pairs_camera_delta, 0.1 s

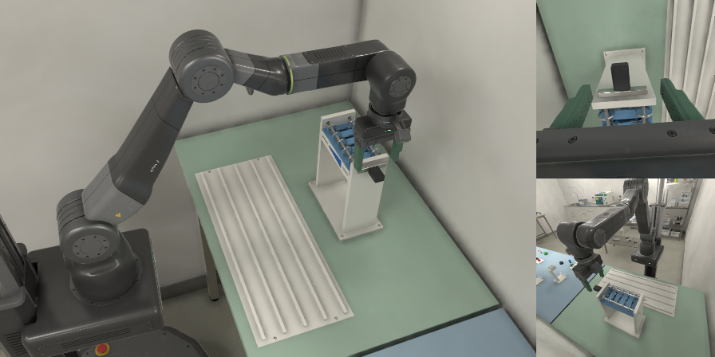R 242 -42 1234, 1 70 72, -94 24 -23, 80. Base. Camera 1142, -1 -70 -72

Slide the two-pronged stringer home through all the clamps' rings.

position x=-15 y=-13 z=-40 rotation rx=+0.1 ry=+0.0 rz=+0.0 | base forward=+0 left=+0 turn_left=+0.0
